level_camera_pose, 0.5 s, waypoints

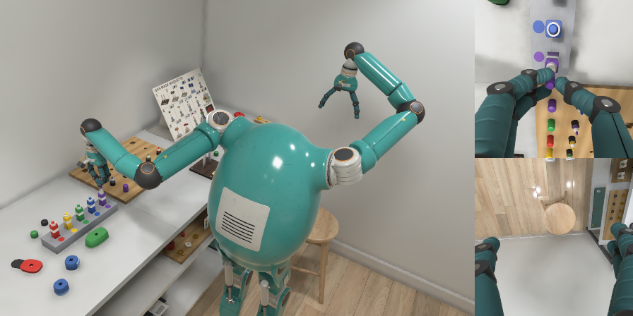R 471 663 1430, 0 100 0, -85 0 52, 126, tips 0 -75 146, 12 74 147, -12 74 147. L -448 967 1241, 3 100 0, -86 3 51, 1, tips 0 9 146, 12 -9 146, -12 -10 147. Base. Camera 1896, 5 55 84, 100 -9 0
R618666607500600500415500552126t500500500i500500500m500500500 L388742560503600500414503551001t500500500i500500500m500500500 B500500500

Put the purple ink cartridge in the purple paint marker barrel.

L388750560503600500414503551000t500498499i500501500m500502499
